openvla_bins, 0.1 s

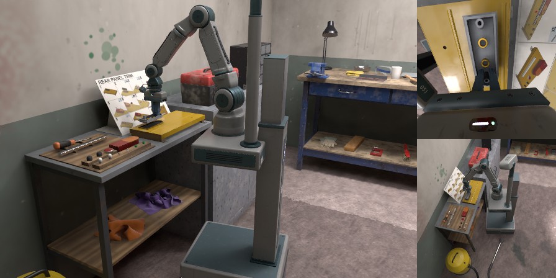R -266 -124 1869, 0 94 33, -86 -16 48, 11. Base. Camera 1433, 0 -94 -33

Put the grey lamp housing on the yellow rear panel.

128 131 128 128 128 128 0 128 128 128
